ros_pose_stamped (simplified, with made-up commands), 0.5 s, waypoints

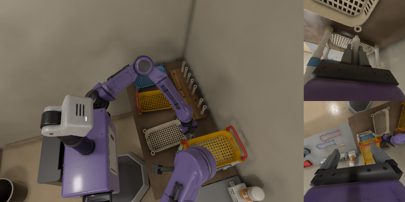R 390 -167 1398, 0 0 -100, 0 100 0, 94. L 551 75 955, 19 -46 -87, 92 38 0, 21. Base. Camera 292 -225 2051, 5 47 -88, 99 -15 -2
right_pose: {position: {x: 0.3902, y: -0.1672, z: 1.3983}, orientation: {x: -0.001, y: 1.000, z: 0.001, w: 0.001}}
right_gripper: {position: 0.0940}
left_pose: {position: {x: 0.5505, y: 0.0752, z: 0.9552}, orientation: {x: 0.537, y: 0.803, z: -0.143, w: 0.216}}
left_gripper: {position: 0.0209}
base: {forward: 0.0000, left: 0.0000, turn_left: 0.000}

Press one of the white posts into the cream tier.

right_pose: {position: {x: 0.3898, y: -0.1670, z: 1.3984}, orientation: {x: -0.001, y: 1.000, z: 0.001, w: 0.001}}
left_pose: {position: {x: 0.5522, y: 0.0772, z: 0.9324}, orientation: {x: 0.536, y: 0.804, z: -0.145, w: 0.213}}
left_gripper: {position: 0.0000}
base: {forward: 0.0001, left: 0.0000, turn_left: -0.001}
